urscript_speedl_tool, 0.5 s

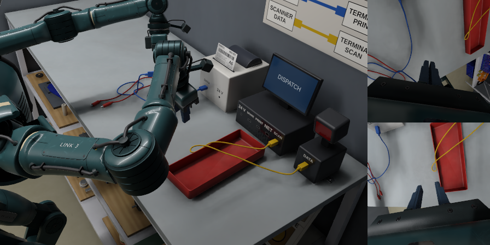R 8 574 794, 13 95 29, 63 15 -76, 32. L -53 602 1049, 6 94 -35, 2 -35 -94, 3. Base. Camera 754, 2 61 79, 100 -3 0

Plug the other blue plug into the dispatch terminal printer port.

speedl(in_tool([0.035, -0.099, -0.019, 0.35, 0.22, 0.20]), a=5) # right
rq_move(174) # right
speedl(in_tool([0.042, 0.037, -0.027, -0.40, 0.24, -0.52]), a=5) # left
rq_move(254) # left
set_base([0.000, 0.000, 0.000])
